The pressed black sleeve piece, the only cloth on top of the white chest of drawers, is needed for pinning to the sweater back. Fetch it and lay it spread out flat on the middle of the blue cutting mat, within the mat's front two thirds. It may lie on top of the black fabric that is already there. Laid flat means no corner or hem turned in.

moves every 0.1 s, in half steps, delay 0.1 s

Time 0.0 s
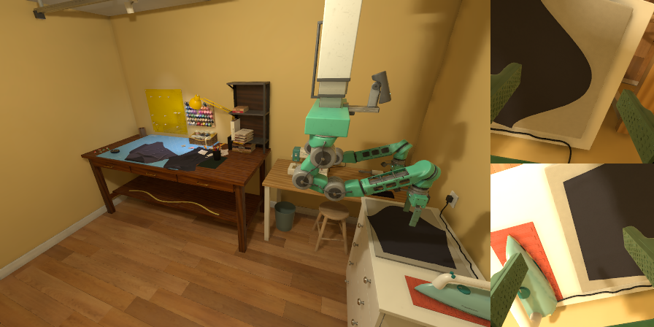C525 R690676457500600500537500593104e607649485 L730685551500600500537500593104e649650592

hold
B499498503
B497492511
B494483523
B491473536
B488465547
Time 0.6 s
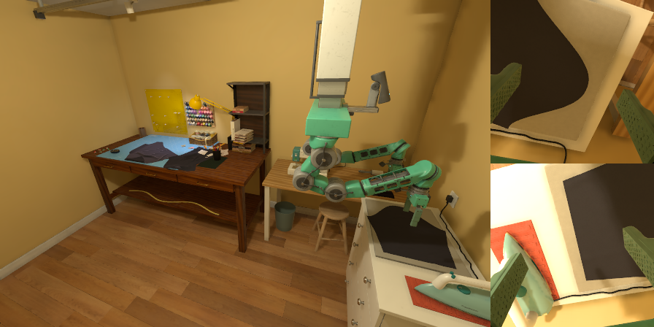C525 R691676457500600500532500595104e606649480 L725685554500600500532500595104e642650590

B486458556
B485452564
B484447572
B483444576
B482441579
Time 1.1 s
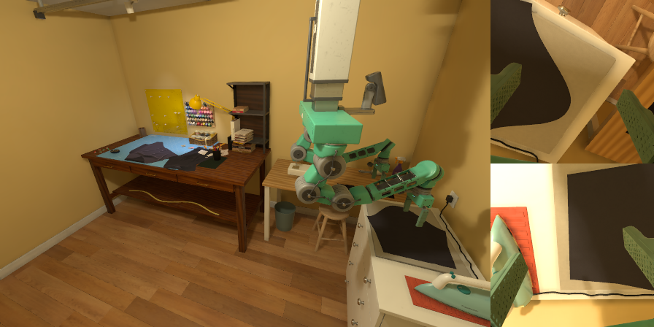C525 R694676457500600500508500600104e606649460 L704685559500600500508500600104e615651575

B482439581
B483439581
B483442578
B484446573
B484450568
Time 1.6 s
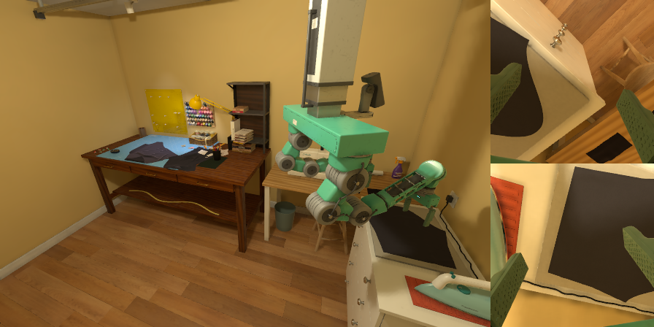C525 R698676458500600500477500597104e613649435 L677685558500600500477500597104e589651548

B486455561
B488462551
B490470540
B493479529
B495488517
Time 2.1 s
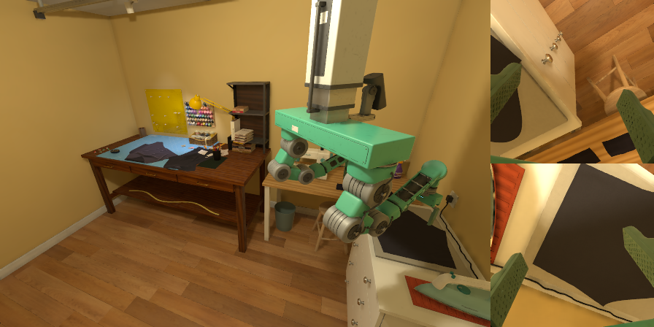C525 R700676458500600500463500593104e621649422 L664685554500600500463500593104e577651529

hold
hold
hold
hold
hold
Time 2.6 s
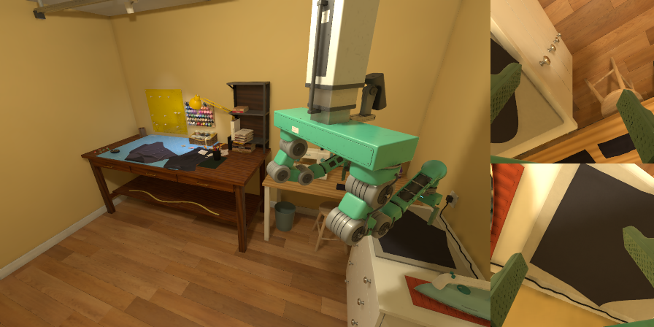C525 R700676459500600500462500593104e621649421 L663685554500600500462500592104e577650528

hold
R506504499500498500460 L503502488500506500460
R513508494500496500460e504500500 L508506472500512500460e503514495
R524514489500492500460 L515512446500522500460
R531518484500490500500 L522516424500532500500
R538520484500488500460 L526518410500540500460
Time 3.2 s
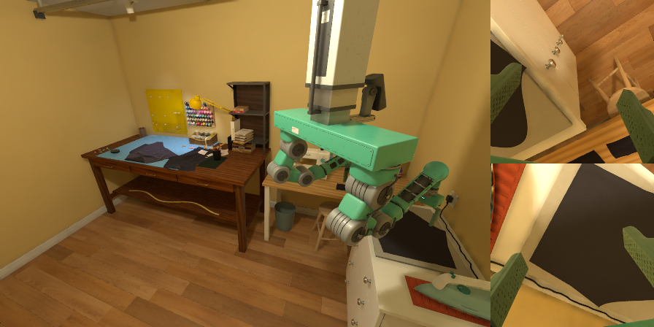C525 R703678457500600500458500591099e623649422 L665687547500600500472500596099e577653526

R540524482500486500460 L527520406500542500460e508498484
R540526482500486500460 L526520407500540500460
R538526481501486498467 L526522407498540499467
R538526484501486498500 L526522410498540499500
R537524483499486497500 L524522413500542500500
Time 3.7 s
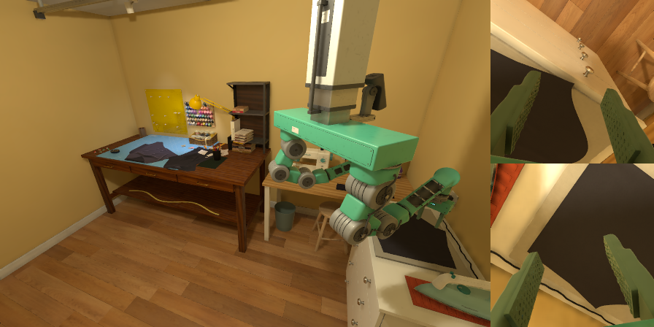C525 R713684453500600501448499585055e629652422 L671692524500600500507500600055e581654522

R536526485498486499500 L524520413500542500500
R536528485500486500500 L525522416500542500500
R535528486500486500500 L524522418498540499500
R533528485500486500500 L522524424498540499500
R530528486500486500500e517500499 L521524426498542499500e523496479
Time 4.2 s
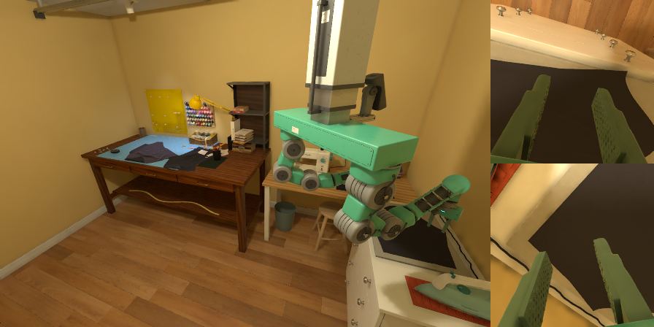C525 R722692449500600500437500578044e635653422 L678698500500600500545500589045e587655517

R530530486501486498500e515498498 L521524430500542500500e525492480
R529530488501486498500 L521524430500542500500e526494478
R526532488500486500500e508504498 L517526435498540499500e523504479
R525530490500486500500e516504501 L517526440498540499500e512504489
R524530489500486500500 L515526443498540499500
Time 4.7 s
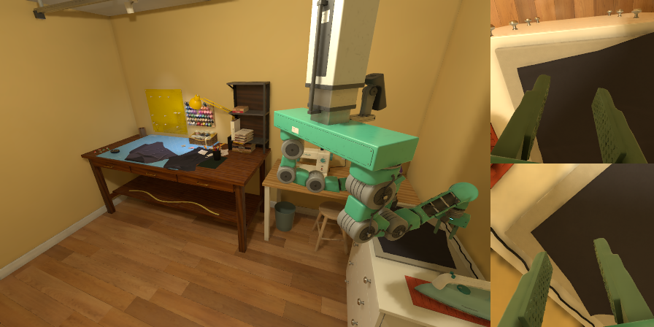C525 R729699446500600500429500570044e640653422 L682704485500600500571500570045e593654511

R524534489500486500500 L515528446500542500500
R521534490499486497500 L516526449500542500500
R520534491499486497500 L513528454500540500500
R516536494500486500500 L511530457500540500500
R516538494500486500500 L510532461500542500500
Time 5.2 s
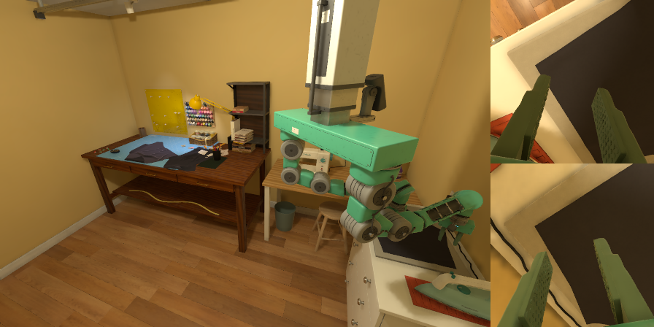C525 R734707443500600500421500561044e643655422 L685711472500600500591500540045e598653506

R516538494500486500500 L511530467498542499500
R513540494500486500500 L508532472498542499500
R510538495500486500500 L506532475500540500500
R509538496501486498500 L507530478500540500500
R507540497501486498500 L505532482500540500500
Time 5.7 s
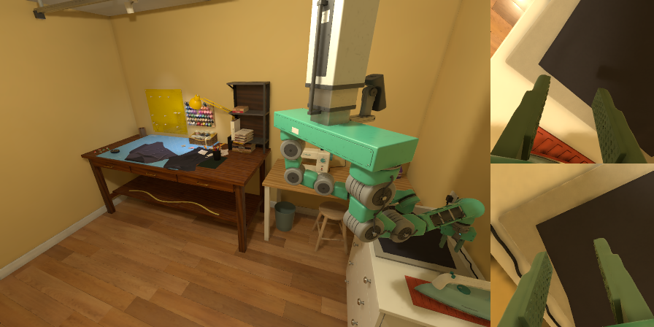C525 R738718442500600500413500549044e645656422 L688720464500600500600500502045e602652503

R504540498500486500500 L503532488498540499500
R504536498500486500500 L502532489498540499500
R504534498500488500500 L503528495500538500500
R503528499500490500500 L502524497500532500500
R500520500500492500500 L500516500500524500500
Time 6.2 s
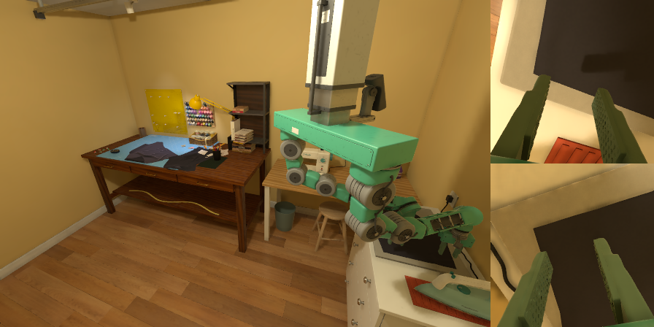C525 R739726441500600500408500540044e646658422 L688726462500600500596500471045e603653501

R499510502 L500510500500514500500
L500504500500506500500
hold
hold
hold
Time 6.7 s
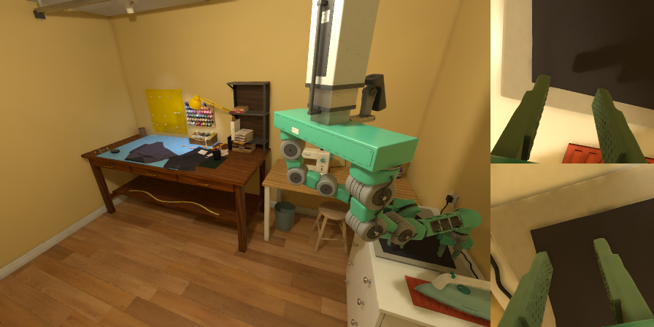C525 R739728441500600500407500538044e646658422 L688728462500600500593500463045e603653501

R501518498 L498518499
R501538498 L497536501
R498552499 L497550501
R499550502 L500546500
R502538501 L503536499e506498499
R500524500501498498491 L500526500500500500491
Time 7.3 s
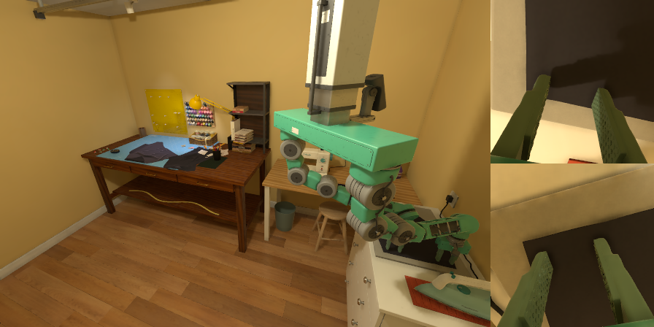C525 R739738441500600500407500538044e648660422 L688738462500600500593500463045e605655501

R497514501
R496514500500500500490 L499514502500500500490
R492516502 L500514500
R489516502 L503514499
R485516502500500500490 L503514499500500500490
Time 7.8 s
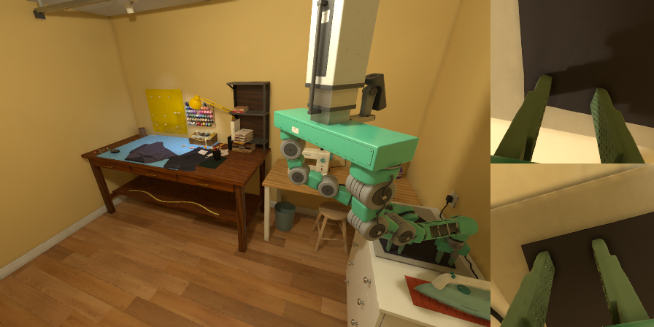C525 R739739442500600500407500538034e647660422 L689739461500600500593500463036e606654500

R483516504499500502490 L506514499500500500490
R482516503499500502490 L506514499500500500490
R485516502500500500490 L506514499500500500490
R482516503500500500490 L506514499500500500490
R482514503500500500493 L507514497500500500493
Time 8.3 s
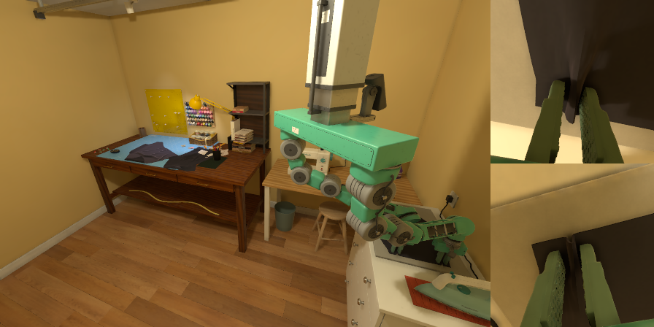C525 R736740443501600500407500537011e644662422 L692740460500600500593500463012e609652499

R485514502499500502495 L504512498500500500495
R485514502 L503512499
hold
hold
hold
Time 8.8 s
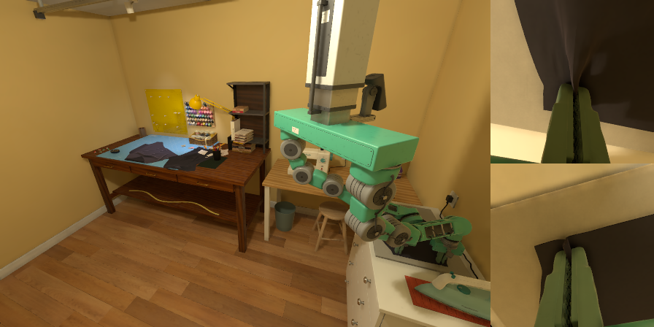C525 R735740443501600500407501537003e643662422 L693740460500600500593500463003e610651498

R489504502 L496502502502500501500
R490492505502500501500 L498490506503500499500
R497468512506500499500 L501466513506500499500
R507440519509500496500 L509440520509500496500
R518414528513500494500 L518416528513500494500
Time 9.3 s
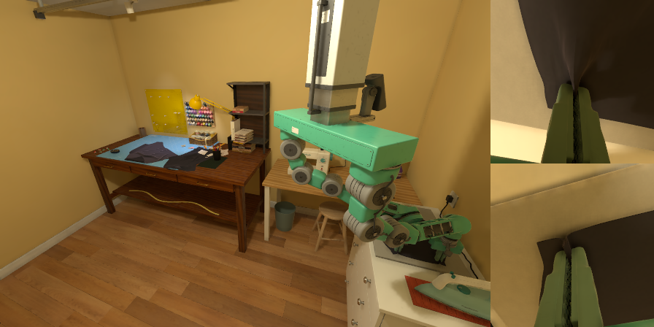C525 R735734445502600503407501537003e642662422 L694734462501600503593500463003e609651499

R521402537518500495500 L521402537517500492500
R526394549520500494500 L524394548519500493500
R531392553521500492500 L531392553521500492500
R532396554521502492500 L536394559523504493500
R534396555521506492500e514484504 L537398564524506492500e512454503
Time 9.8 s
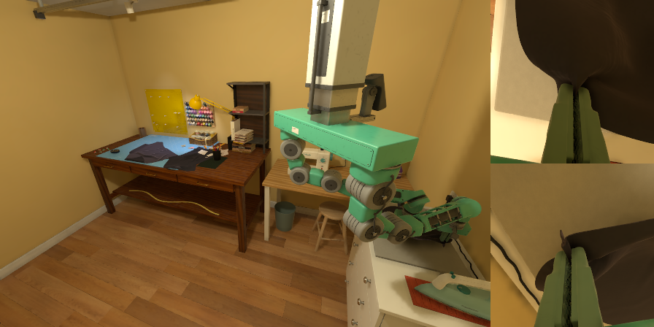C525 R741709457508598520407500538003e645657423 L700708473508598519592500462003e609644500

R533404552521512492500e519476507 L541402569523512491500e508472503
R533406549520518491500e510484504 L544406573520516491500e507464511
R531412544518522490500 L547412575520522491500e508464514
R531414544519524488500 L553412577521526490500
R533414542519526488500 L553416577519528488500
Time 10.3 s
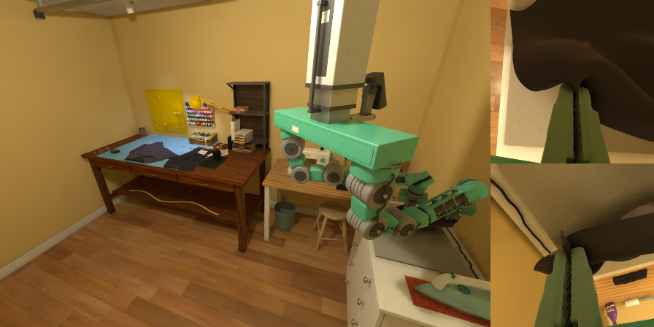C525 R750685469521592533414501552003e648653425 L712685492521592533585500448003e611635503

R531418541518528490500 L555418578516528489500
R533418542516530489500 L559418578516528489500
R534418543516530486500 L562418577516528486500
R531422544514528485500 L563418576514528485500
R532420546514528485500 L562422577514528485500
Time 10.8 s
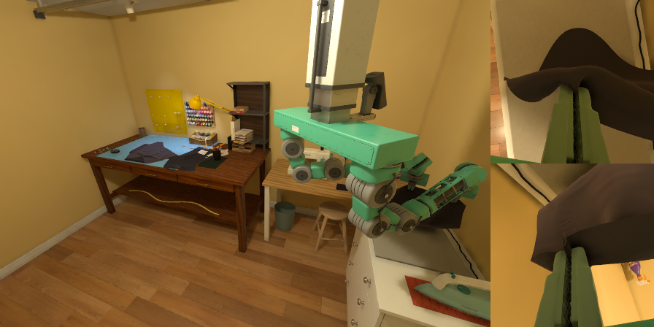C525 R758665479539584538430500571003e651650428 L727665511539584538571500429003e613631509

R534420548514528485500e506494513 L564422574514528485500e511480528
R535420549512526484500 L565422572512528484500
R534424550510524485500 L564422571511526483500
R535422553510524485500 L564422574511524483500
R536420556511522483500 L565420572511520483500
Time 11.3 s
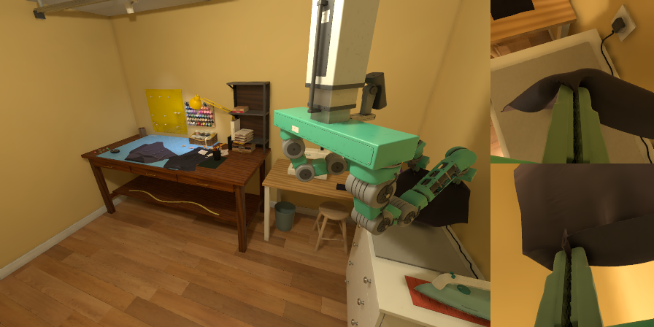C525 R767643493559573535449500586003e655645436 L745643531559573535551500414003e617626516

R537424557511518483500 L564422571511518483500
R539426558509516482500 L560424569509516482500
R539428558508514484500 L557428567508514484500
R537434554507510485500 L551434561505510484500
R535440549506508487500 L545442552504508486500
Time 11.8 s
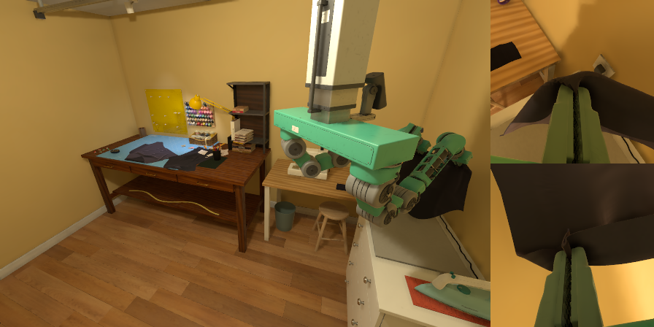C525 R777625507572561532460500592003e660635445 L759625548572561532541500409003e624619524

R529450544505504489500 L538452545505506489500
R526456540505502489500 L531458541505504489500
R523466531504502490500 L525464532504502490500
R517474525503502492500 L517474525503502492500e512494510
R511482516 L513482517e512498508
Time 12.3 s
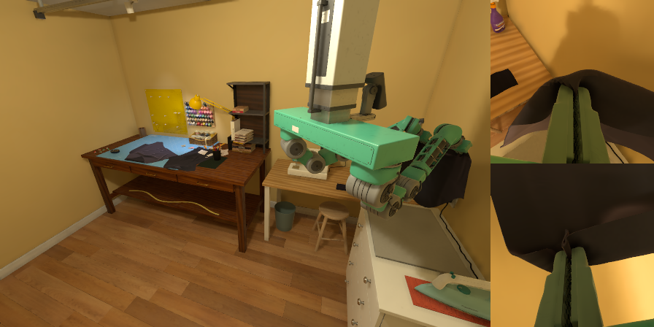C525 R783617515577555532462500593003e663627451 L766616556577555532538500408003e628613528

R508488510 L508490510501500498500
R502494504501500498500 L504494505501500498500
R502496501 L502496501
hold
hold
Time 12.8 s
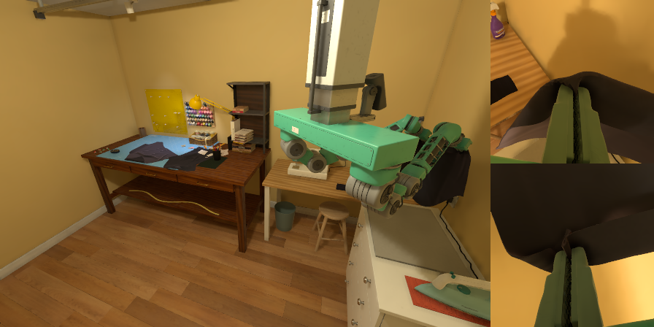C525 R784615516578554532462500593003e664626451 L767615557578554532538500407003e629613529

hold
hold
hold
hold
hold
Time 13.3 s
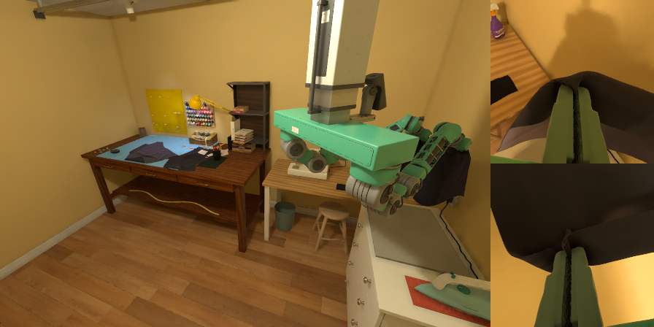C525 R784615516578554532462500593003e664626451 L767615557578554532538500407003e629613529

hold
hold
hold
hold
hold
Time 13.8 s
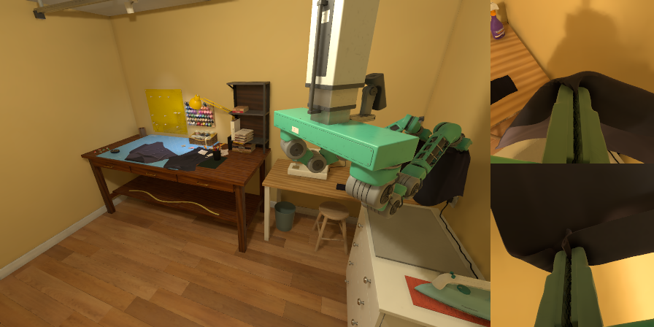C525 R784615516578554532462500593003e664626451 L767615557578554532538500407003e629613529

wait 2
B499502500
B497505501
B495508502
B493511503
B492515504
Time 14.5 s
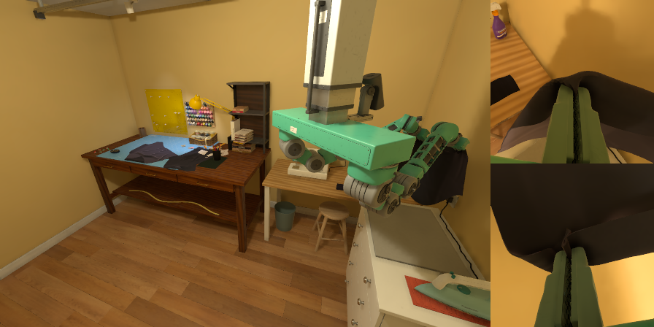C525 R780615520578554532461500592003e661626454 L763615561578554532539500408003e626613531

B490518505
B487521506
B485524507
B483527508
B482530509
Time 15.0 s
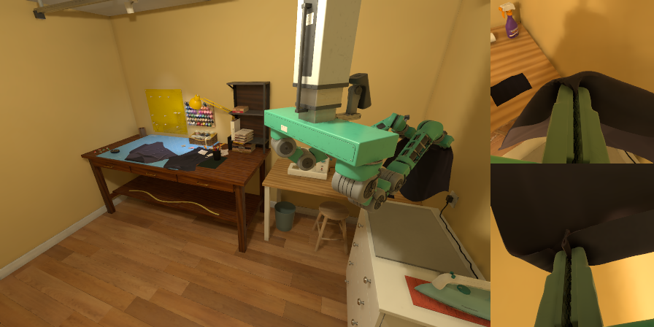C525 R769615532577554534459500591003e651626464 L751615572577554534541500409003e614613540

B480533509
B478536510
B476539511
B475541512
B473544512
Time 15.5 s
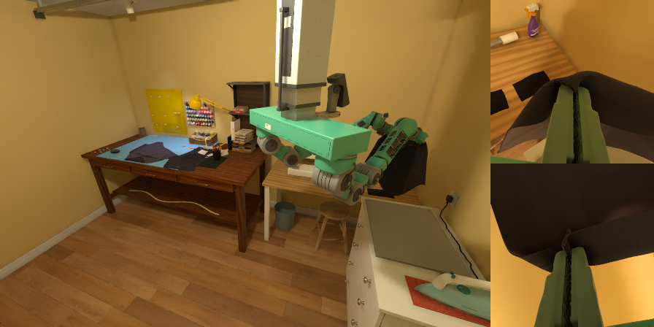C525 R748615552576554537456500590003e632626479 L728615592576554537544500410003e593613554

B472546513
B470549514
B469551514
B467553515
B466555516
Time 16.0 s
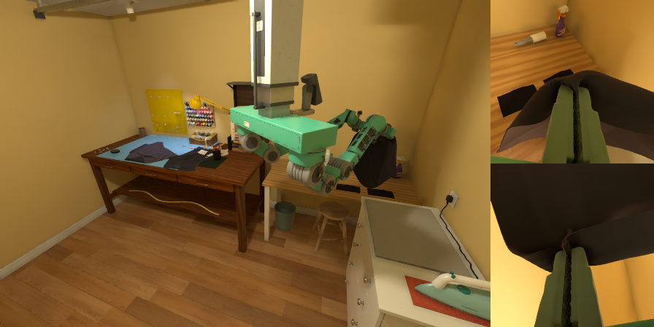C525 R718615578574554541452500588003e607626500 L697615617574554541548500412003e563613572

B465556516
B464558516
B463560517
B462562517
B461563518
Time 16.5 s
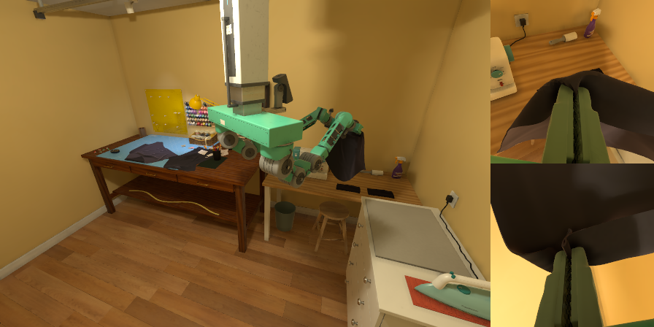C525 R682615607571554545446500584003e575626522 L658615644571554545554500416003e527613592

B461563518
B459565519
B458567519
B458567519
B459567519
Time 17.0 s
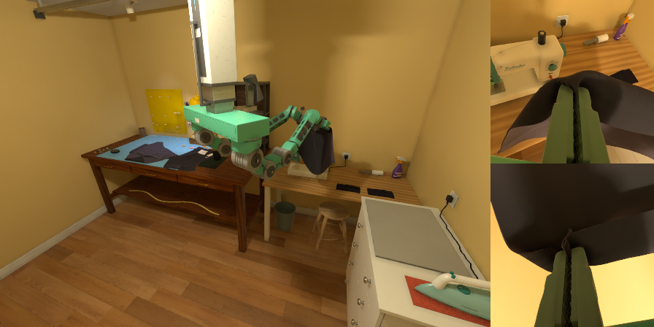C525 R634615639568554550440500580003e538626544 L607615675568554550560500420003e486613611

B459566519
B459566518
B458567519
B458568519
B458567519
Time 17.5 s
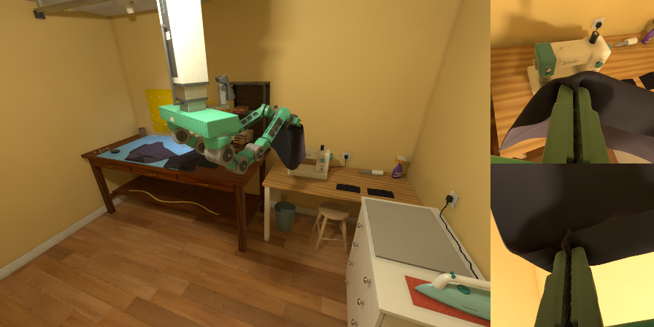C525 R588615666564554555435500576003e499626565 L559615700564554555565500424003e442613627

B459567519
B459567519
B460565518
B460564518
B460563518
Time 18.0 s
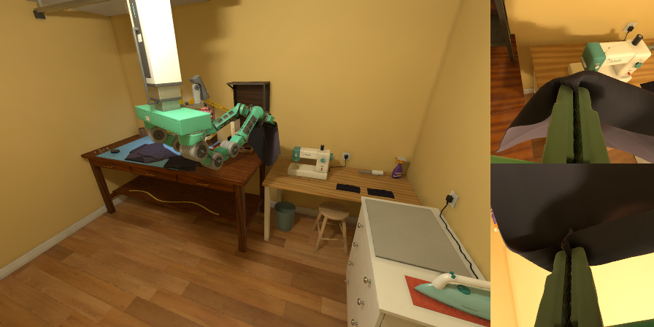C525 R541615689560554559430500571003e459626582 L510615721560554559570500429003e398613641

B461562518
B463560517
B464559517
B465557516
B466555515
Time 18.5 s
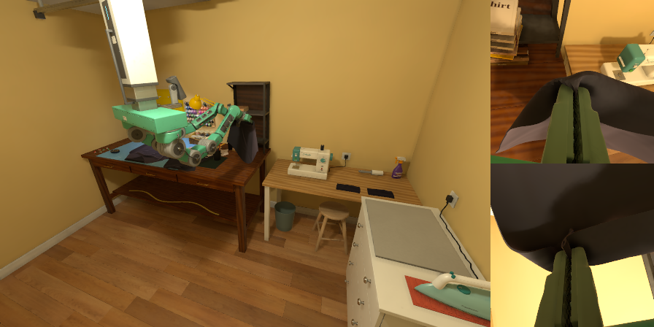C525 R502615706557554562426500567003e422626596 L470615735557554562574500433003e357613650

B467554515
B468551515
B469549514
B471547513
B473544512
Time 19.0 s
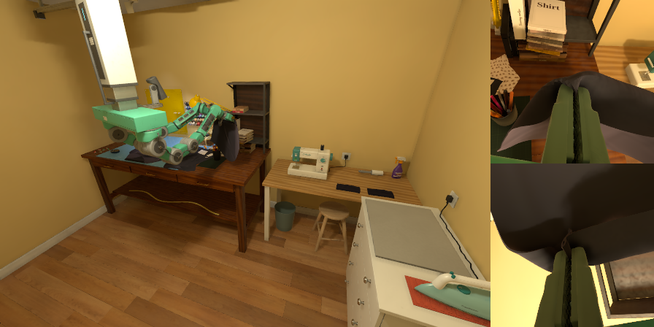C525 R464615719553554565423500563003e390626605 L430615747553554565577500437003e323613656

B475542512
B476539511
B478536510
B479534510
B481531509
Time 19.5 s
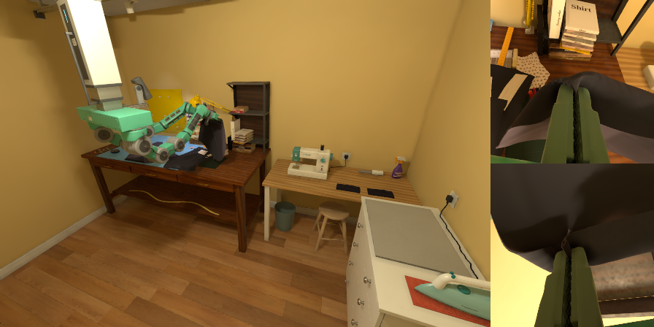C525 R433615729551554567420500560003e366626611 L397615755551554567580500440003e296613660

R500500500 B483528508
B485525507
B487521506
Re499486497 B489518505
B491515504
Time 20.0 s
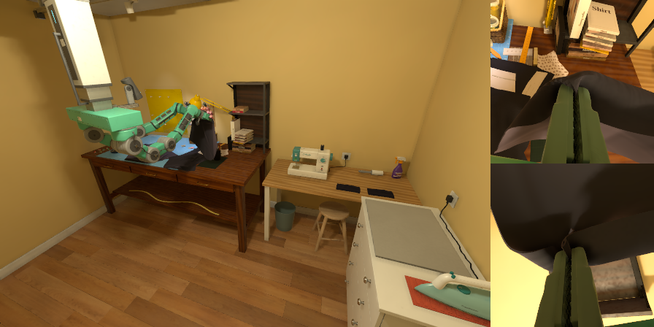C525 R417615733549554569419500558003e350625614 L381615758549554568581500442003e280613661

B493512503
B495508502
B497505502
B499503501
B501505501
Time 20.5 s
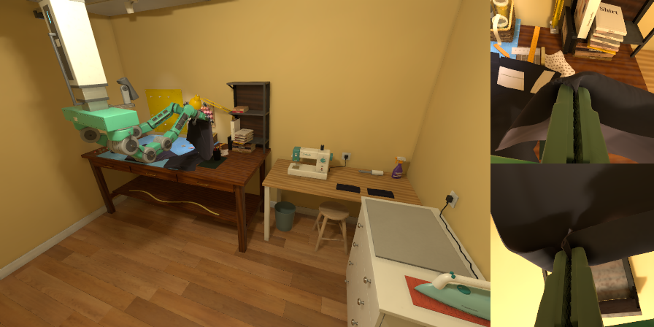C525 R411615735549554569418500558003e345625615 L375615760549554569582500442003e274613662

B504511503
B506520505
B508529507
B510537509
B513544512
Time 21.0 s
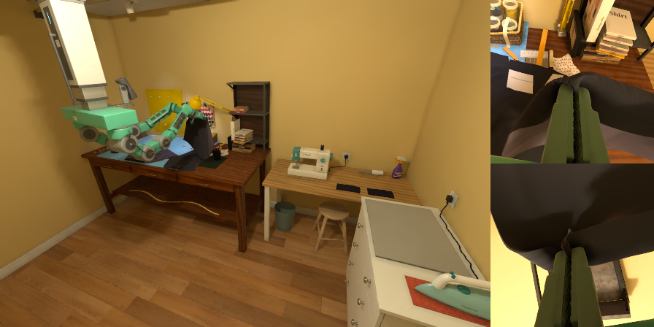C525 R401615747547554570417500556003e337625626 L364615771547554570583500444003e265613671

B515550513
B516555514
B517560515
B518564517
B519567517
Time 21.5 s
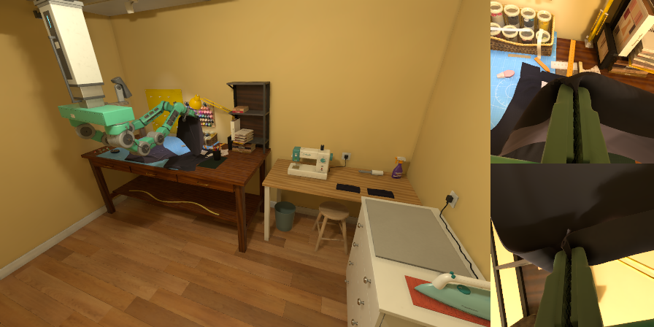C525 R372615777543554572414500551003e315625653 L334615800543554572586500449003e241613694

B519570518
B520571518
B520570518
B520569518
B519568518
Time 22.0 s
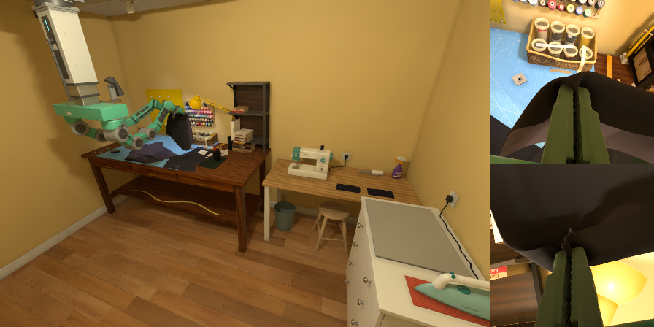C525 R330615817538554575411500545003e286625685 L291615836538554575589500455003e209613722

B518564517
B517562515
B516557514
B515552513
B513545512
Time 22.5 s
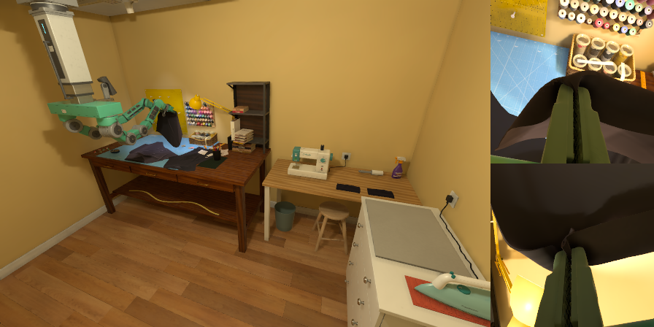C525 R298615843534554577408500540003e259625711 L257615861534554577592500460003e180613743

B511538510
B509531508
B507523506
B504514504
B502506502
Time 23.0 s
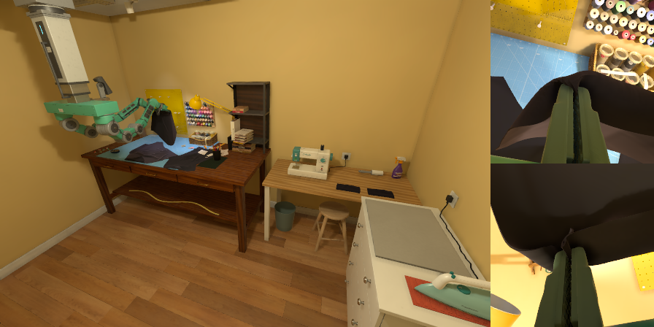C525 R283615854532554578408500538003e246625723 L243615871532554578592500462003e166613753

B504504500
B510508499
B519516499
B527523500
B534530500
